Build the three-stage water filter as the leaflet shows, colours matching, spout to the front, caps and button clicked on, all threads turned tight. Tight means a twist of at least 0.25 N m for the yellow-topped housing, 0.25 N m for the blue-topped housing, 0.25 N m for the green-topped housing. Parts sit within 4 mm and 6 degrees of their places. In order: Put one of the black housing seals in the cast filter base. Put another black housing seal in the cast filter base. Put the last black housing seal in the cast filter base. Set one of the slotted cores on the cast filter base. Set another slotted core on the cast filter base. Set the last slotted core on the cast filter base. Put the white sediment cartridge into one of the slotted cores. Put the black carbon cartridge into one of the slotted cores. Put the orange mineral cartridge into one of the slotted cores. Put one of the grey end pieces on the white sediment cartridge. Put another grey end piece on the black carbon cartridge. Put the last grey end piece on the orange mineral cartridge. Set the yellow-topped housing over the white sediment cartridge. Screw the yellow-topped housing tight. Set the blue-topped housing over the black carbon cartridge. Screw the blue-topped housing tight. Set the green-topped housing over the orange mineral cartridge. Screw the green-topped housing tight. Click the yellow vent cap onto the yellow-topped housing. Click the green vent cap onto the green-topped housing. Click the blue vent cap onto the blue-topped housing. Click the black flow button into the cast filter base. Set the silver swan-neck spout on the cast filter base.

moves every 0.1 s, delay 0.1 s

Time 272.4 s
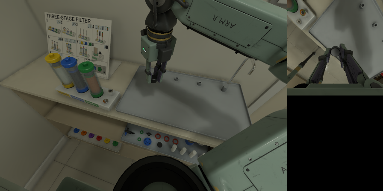C549 R505573333497600508589499545026e579536278 E518549

R433518502500518501500e462503556
R433518502501519501500e456505555
R435518501501519500500e452504550
R439520502500517501500e451509546
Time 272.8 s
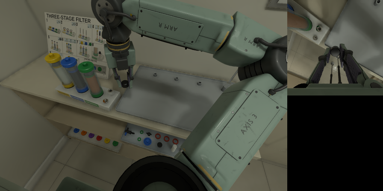C549 R482579334498600508597500524026e564537301 E518549

R452526502500513501500e461508533
R467532501500509501500e474517526
R483533500501505501500e487526520
R492529500e496524513
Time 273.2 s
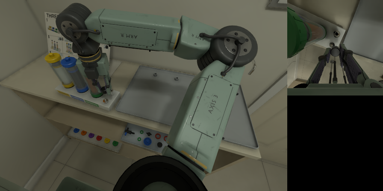C549 R460588334500600508600499502026e547540316 E518549

R498517501e500515506
R500505500e500503501
hold
hold
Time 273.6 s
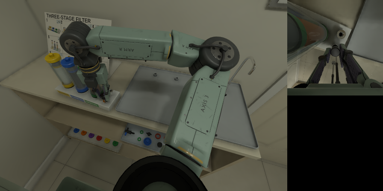C549 R456598334500600509600500500026e546547320 E518549

R500506500
R500511500
R500512500
R500509500
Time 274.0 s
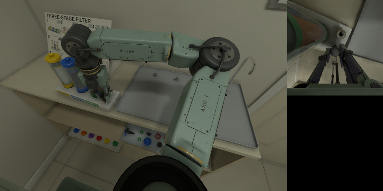C549 R456600334500600509600500500026e546548320 E518549

R500505500
hold
hold
hold
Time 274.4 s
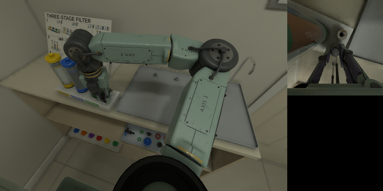C549 R456603334500600509600500500026e546549320 E518549

R501503500
R501506500
R501508500
R501507500
R501506500
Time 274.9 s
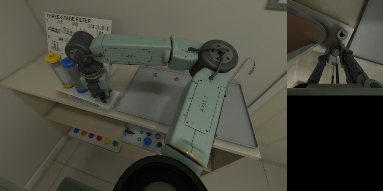C549 R456604334499600509600501500026e547549320 E518549

hold
hold
R501504500
R501502500
R501500500
R501498500
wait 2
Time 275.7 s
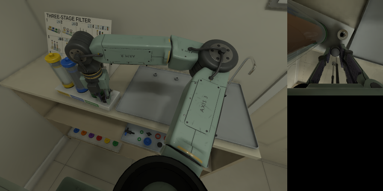C549 R456604334499600509600501500026e547549320 E518549

hold
R501499500500501499510
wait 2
R500500500
hold
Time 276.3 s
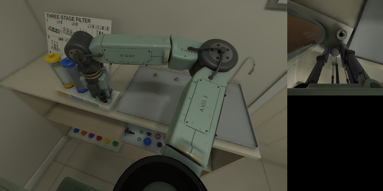C549 R457604334500600509600500499036e546549320 E518549

hold
R500486500
R501472500
R506460501
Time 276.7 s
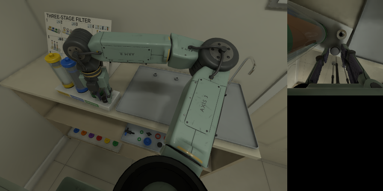C549 R457600334500600509600500499036e546548320 E518549

R514457502500501500494e509486489
R531462504500502500500e522493483
R547471507500503500500
R560478509501503500500
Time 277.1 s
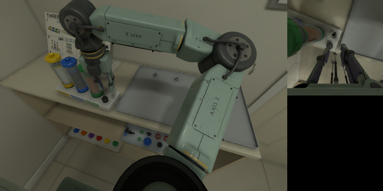C549 R465584335500600509600500497030e550542315 E518549

R564482509501504500500
R567483509501504499500
R567483510501504499500e538496455
R569483510501504499500e534495453
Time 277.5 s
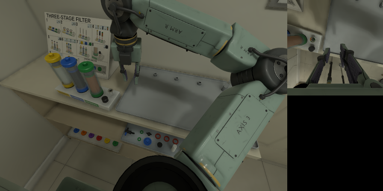C549 R491576339500599511600501492030e568545302 E518549

R569483510501504499500e528489450
R566483509501504499500e522494456
R567482510501504499500e518499463
R568483510501504499500e514495463
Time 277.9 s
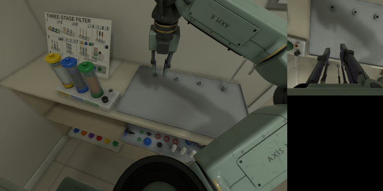C549 R519569343501599512599501487030e580542282 E518549

R567484510501504499500e509491466
R568482510501505499500e507494472
R567482510501504499500
R567483510501504499500
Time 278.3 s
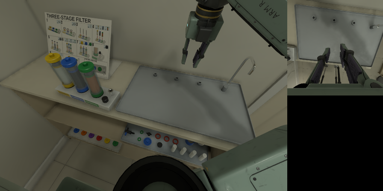C549 R546562347502599513598501481030e585541269 E518549

R568483510501504499500
R566483510502504499500
R567484510502504499500
R566486510501504498500
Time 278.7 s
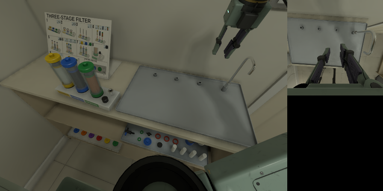C549 R573555351502599515597501476030e586541265 E518549

R565488510501504498500
R556495509501504498500
R545501508501503499500
R527510506501502499500
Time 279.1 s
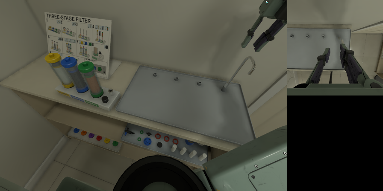C549 R598551354504599516596501471030e584538268 E518549

R513516504
R504513502
hold
R500501501
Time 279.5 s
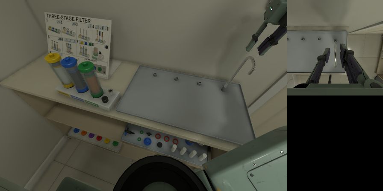C549 R604555355504599516595501470030e585541269 E518549

hold
hold
R500500500
R500505500500501500500
R500515499500502500500
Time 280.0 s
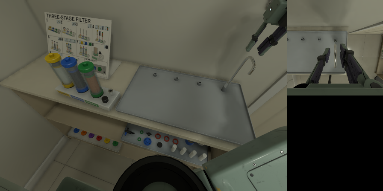C549 R604555356505599516595501470030e585541269 E518549

R500525499500503500500
R500529500
R500527501
R500521500
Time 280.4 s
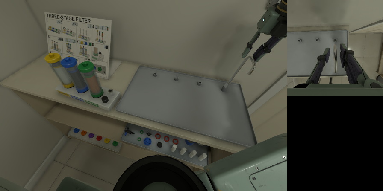C549 R604564356505599516594500467030e588545266 E518549

R500513500
R500505500
hold
hold
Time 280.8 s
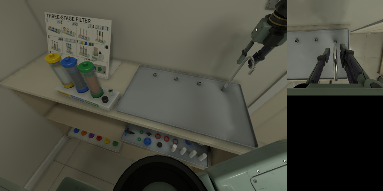C549 R604570356505599516594500467030e589548265 E518549

R500500500500500500470
hold
hold
hold
hold
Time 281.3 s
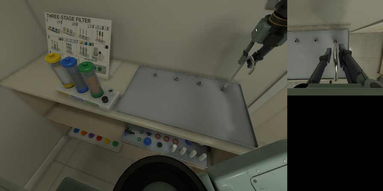C549 R604570356505599516594500467018e589549265 E518549

hold
hold
hold
hold
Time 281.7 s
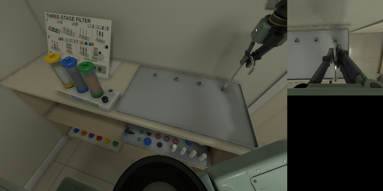C549 R604570356505599516594501467009e589549265 E518549

hold
R500488500
R500475500
R496470499
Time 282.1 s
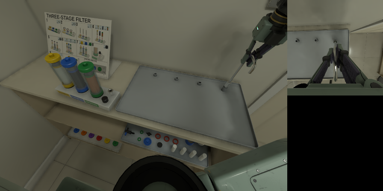C549 R604567356505599516594501467009e589548265 E518549

R489474499500500499500
R476482498
R463489497
R448493496
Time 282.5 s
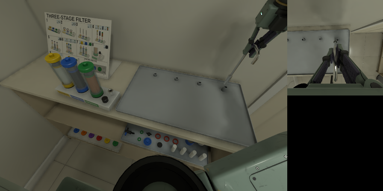C549 R597558355506598516594500467009e586542267 E518549

R439494495
R434495495499501501500
R434496495
R433497495
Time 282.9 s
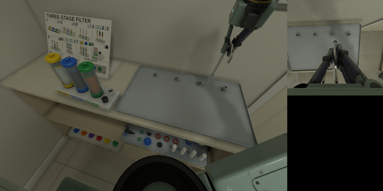C549 R573556353507598516594499466009e585539265 E518549

R433496495499500501500
R433496495
R433496495
R434496494
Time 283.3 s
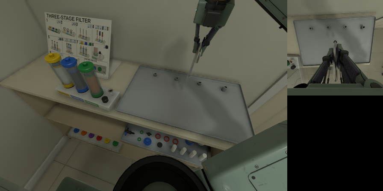C549 R546554351507599515594499465009e581534269 E518549

R432496494499501501500
R433496495e479486526
R433496496e478494535
R433496495e476498539
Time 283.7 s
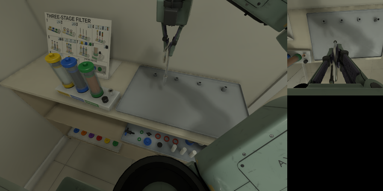C549 R522553349506599514593499465009e574527277 E518549

R434497495e472499541
R433496495e466493536
R433496495500501501500e461497540
R433496494e457495536
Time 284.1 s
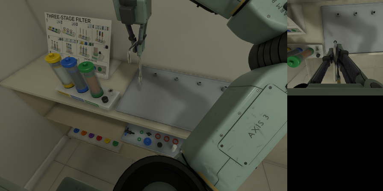C549 R491551346506599514593499464009e562525293 E518549

R435498495499500501500e455496533
R443499496e459496526
R452502496500500501500e464500522
R470507498e479503514
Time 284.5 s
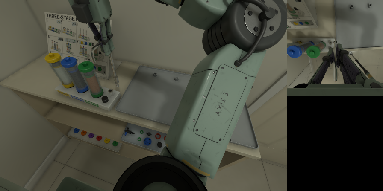C549 R466550344506599513593499464009e544523307 E518549

R484511499
R494508500
hold
R500500500
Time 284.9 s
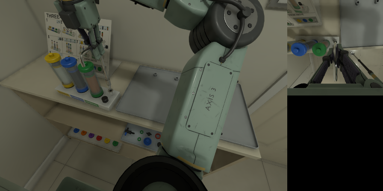C549 R460553343505599513593500464009e538524310 E518549

hold
hold
R500504500
R500509499
R500511500
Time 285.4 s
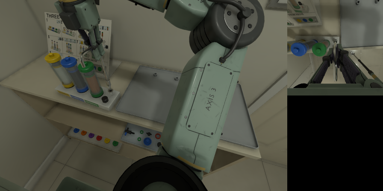C549 R460555343505599513593500464009e538524311 E518549

R500509500
R500505500
hold
hold
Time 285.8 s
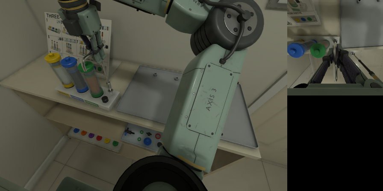C549 R460558343505599513593500464009e539526311 E518549

hold
R500506500
R500512500
R500513500
R500510500
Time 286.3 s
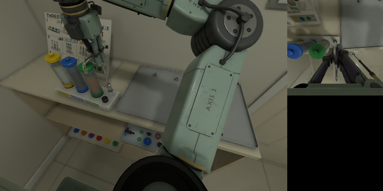C549 R460561343505599513593500464009e540526311 E518549

R500506500
hold
hold
R501501500500500500519
hold
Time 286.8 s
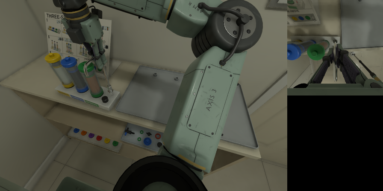C549 R460563343505599514593500464009e540527312 E518549

hold
hold
hold
hold
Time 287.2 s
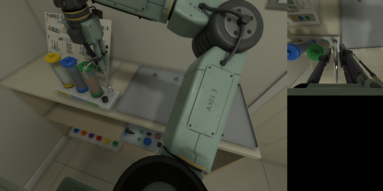C549 R460563343505599514593500464025e540527312 E518549

hold
hold
R500486500
R500472500
R499459496e489487496
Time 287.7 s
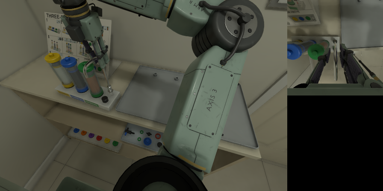C549 R460560343505599514593500464028e540527311 E518549

R500457490500500501540e490491499
R500463477500500503540e498495497
R501474465501500505540e507497493
R502484455501500504535e512497491
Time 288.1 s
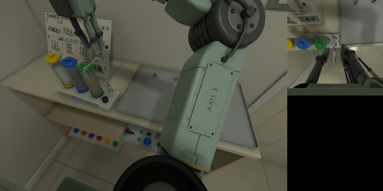C549 R460544337502599514593503464039e537523310 E518549

R502491452500500503500e511497492
R501495457499500502500e508498494
R500497466499500502500e505499496
R500498481
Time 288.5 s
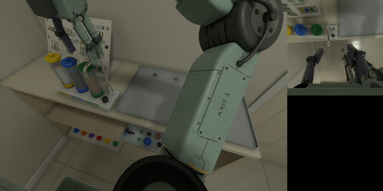C549 R461540319498599515593508464070e542522307 E518549

hold
hold
hold
hold
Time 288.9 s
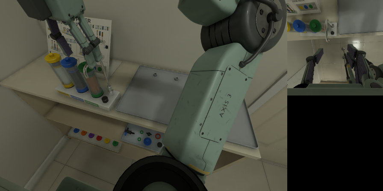C549 R461540316497599514593508464070e542521306 E518549

hold
hold
hold
hold
